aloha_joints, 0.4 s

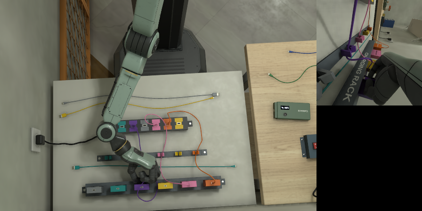R joints 27 20 54 75 -64 -166, 714 -98 914, 87 1 -49, 3 100 8, 0, tips 22 45 128, 25 68 131, 8 52 89, -13 48 79. Torso joints 816. Base. Camera 686 -52 2269, -20 1 -98, 5 100 0
[0.472, 0.355, 0.942, 1.305, -1.116, -2.889, 0.00, 0.022, 0.045, 0.128, 0.025, 0.068, 0.131, 0.008, 0.052, 0.089, -0.013, 0.048, 0.079, 0.816, 0.000, 0.000, 0.000]

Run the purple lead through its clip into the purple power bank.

[0.473, 0.350, 0.945, 1.305, -1.117, -2.891, 0.00, 0.023, 0.045, 0.128, 0.025, 0.068, 0.130, 0.008, 0.052, 0.089, -0.014, 0.048, 0.080, 0.816, 0.000, 0.000, 0.000]
